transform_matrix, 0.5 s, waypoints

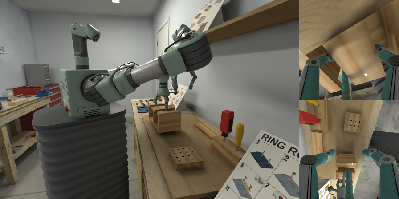R 414 -297 362, 0 0 -100, -68 73 0, 75, tips 0 -45 146, 39 23 147, -39 23 147. L 542 -15 166, 0 0 -100, -35 -94 0, 85, tips 0 73 145, 29 -28 146, -25 -29 145. Base. Camera -126 -793 462, 56 80 -22, 82 -58 -1
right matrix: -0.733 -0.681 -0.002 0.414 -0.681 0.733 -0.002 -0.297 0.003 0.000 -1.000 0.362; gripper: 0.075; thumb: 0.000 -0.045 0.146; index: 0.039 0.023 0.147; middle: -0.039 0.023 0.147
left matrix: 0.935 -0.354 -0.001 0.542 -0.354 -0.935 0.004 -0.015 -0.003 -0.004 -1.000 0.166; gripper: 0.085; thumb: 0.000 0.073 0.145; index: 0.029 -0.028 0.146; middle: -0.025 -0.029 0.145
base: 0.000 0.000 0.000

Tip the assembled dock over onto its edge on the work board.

right matrix: -0.733 -0.680 -0.001 0.413 -0.680 0.733 -0.002 -0.297 0.003 -0.001 -1.000 0.362; index: 0.039 0.023 0.146
left matrix: 0.935 -0.354 -0.004 0.542 -0.354 -0.935 -0.002 -0.014 -0.003 0.003 -1.000 0.169; gripper: 0.070; thumb: 0.000 0.029 0.144; index: 0.031 0.006 0.140; middle: -0.024 0.007 0.137
base: -0.005 -0.011 0.007
